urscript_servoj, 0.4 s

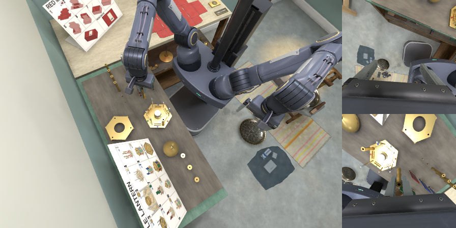R joints -6 30 27 80 -31 85 7, 479 -100 236, 0 0 -100, 50 -87 0, 15. L joints -26 -20 -21 103 -27 97 3, 266 341 305, 0 0 -100, 0 -100 0, 110. Torso joints 476. Base. Camera 662 223 908, -27 -20 -94, -70 71 5
servoj([-0.1037, 0.5250, 0.4672, 1.3958, -0.5341, 1.4796, 0.1174]) # right
rq_move(220) # right
servoj([-0.4533, -0.3486, -0.3643, 1.7965, -0.4750, 1.7000, 0.0562]) # left
rq_move(0) # left
set_torso([0.476])
set_base([0.000, 0.000, 0.0000])

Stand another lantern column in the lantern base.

servoj([-0.3128, 0.5883, 0.4869, 1.3591, -0.5142, 1.5197, 0.3363]) # right
rq_move(255) # right
servoj([-0.4534, -0.3479, -0.3651, 1.7963, -0.4745, 1.6992, 0.0558]) # left
set_base([0.000, 0.000, 0.0005])
